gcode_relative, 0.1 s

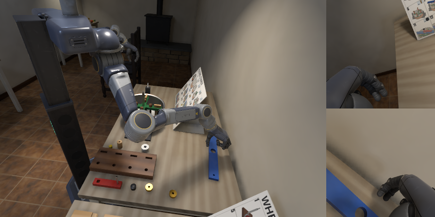R 442 -587 68, -3 -3 -100, 72 -70 0, 64, tips 15 7 124, 24 86 125, 6 86 125, -10 40 66, -21 39 60. L 471 270 244, 0 0 -100, -94 34 0, 24, tips 15 -27 124, 23 -66 126, 7 -66 126, -10 -40 66, -21 -39 60. Base. Camera -172 -850 696, 54 61 -57, 78 -63 7

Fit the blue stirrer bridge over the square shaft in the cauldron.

T1 G91 G1 X2.5 Y2.0 Z-3.3 A0.4 B-0.5 C-2.3 S64.3
T2 G91 G1 X0.0 Y0.0 Z0.0 A0.0 B0.0 C0.0 S25.1
